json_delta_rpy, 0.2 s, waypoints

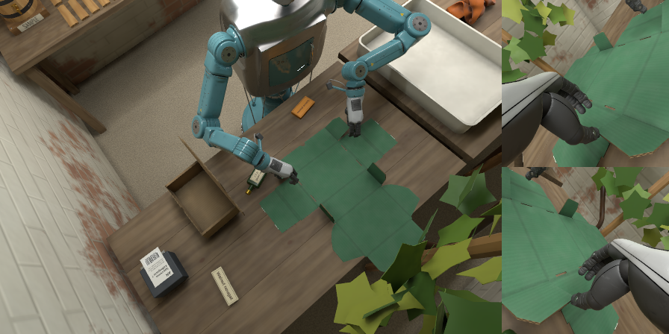R 538 -254 852, 13 10 -99, 77 61 17, 34, tips 10 20 125, 21 69 126, 4 70 125. L 495 60 853, 17 -6 -98, -91 37 -18, 34, tips 10 -20 124, 21 -69 125, 4 -69 125. Base. Camera 855 -440 1927, -36 8 -93, 48 87 -11

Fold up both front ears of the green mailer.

{"right": {"position": {"x": -3.5, "y": 23.7, "z": 3.8}, "rotation": {"roll": 0.6, "pitch": 0.1, "yaw": 0.3}, "grip": 0.20, "thumb": {"thumb_x": 11.9, "thumb_y": 9.5, "thumb_z": -1.0}, "index": {"index_x": 0.0, "index_y": -0.1, "index_z": 0.0}, "middle": {"middle_x": 0.1, "middle_y": 0.0, "middle_z": -0.6}}, "left": {"position": {"x": 3.2, "y": -23.7, "z": 4.2}, "rotation": {"roll": -0.5, "pitch": 0.0, "yaw": 0.1}, "grip": 0.21, "thumb": {"thumb_x": 11.9, "thumb_y": -9.7, "thumb_z": 0.0}, "index": {"index_x": 0.0, "index_y": 0.8, "index_z": 0.0}}}
